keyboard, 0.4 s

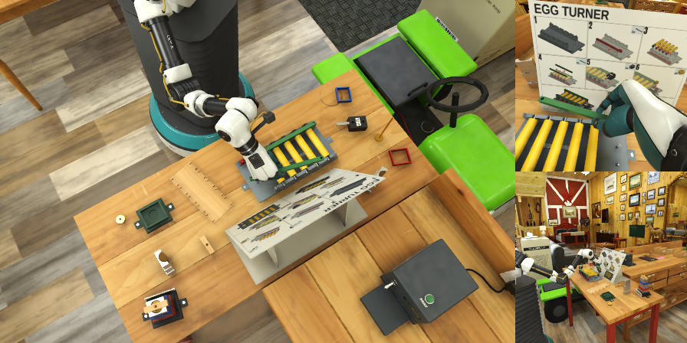R 104 1183 460, 50 85 18, 32 1 -95, 1, tips 16 35 125, 16 58 126, 7 44 65, -10 42 57, -21 41 52. Base. Camera 1315, 3 93 36, 100 -3 0

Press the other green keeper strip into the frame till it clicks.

> d65 f39 w19 q11 l1 x1 thumb 0 6 -3 index 1 -6 -3 middle 0 0 -1 ring 0 1 -2
